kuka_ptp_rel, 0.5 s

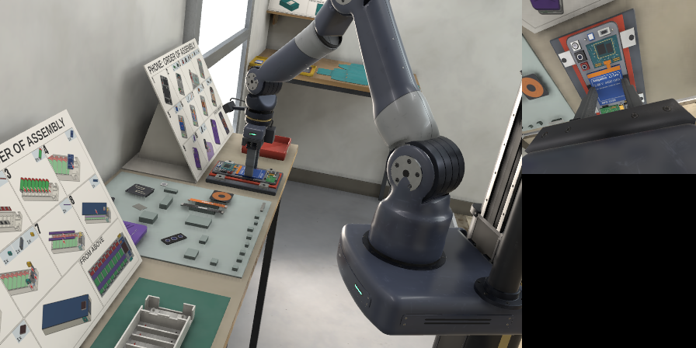R joints 59 44 87 0 49 -39, 301 -398 31, 1 0 -100, -35 -94 0, 46. Torso joints 525. Base. Camera 589 927 584, -21 -90 -39, -98 17 14

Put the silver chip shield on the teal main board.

PTP_REL {A1 -8.95, A2 -2.46, A3 -0.97, A4 -0.32, A5 3.43, A6 -4.77}
GRIP(32.1)
